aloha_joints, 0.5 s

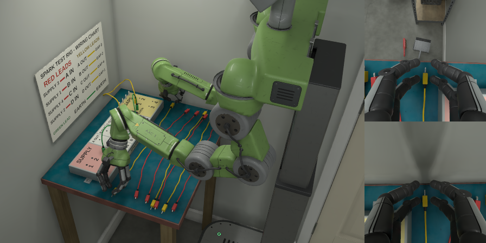R joints -2 -24 73 59 19 -135 -137, 463 -310 45, 0 -50 -87, -100 0 0, 18, tips 18 -17 147, 18 17 147, -18 17 147, -18 -17 146. L joints -7 -27 80 52 23 -137 -129, 463 265 45, 0 46 -89, 100 1 0, 19, tips 18 18 146, 18 -17 147, -18 -17 146, -18 17 147. Torso joints 706. Base. Camera -68 1014 1092, 27 -72 -64, -93 -36 2
[-0.123, -0.463, 1.404, 0.902, 0.405, -2.386, -2.248, 0.15, 0.018, 0.018, 0.146, 0.018, -0.017, 0.147, -0.018, -0.017, 0.146, -0.018, 0.017, 0.147, -0.034, -0.422, 1.274, 1.028, 0.331, -2.356, -2.397, 0.15, 0.018, -0.017, 0.147, 0.018, 0.017, 0.147, -0.018, 0.017, 0.147, -0.018, -0.017, 0.146, 0.706, 0.000, 0.000, 0.000]

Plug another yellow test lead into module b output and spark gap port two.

[-0.118, -0.465, 1.375, 0.911, 0.388, -2.351, -2.276, 0.15, 0.018, 0.018, 0.146, 0.018, -0.017, 0.147, -0.018, -0.018, 0.146, -0.018, 0.017, 0.146, -0.036, -0.424, 1.251, 1.029, 0.314, -2.326, -2.404, 0.14, 0.018, -0.017, 0.147, 0.018, 0.017, 0.147, -0.018, 0.018, 0.147, -0.018, -0.017, 0.146, 0.706, 0.000, 0.000, 0.000]
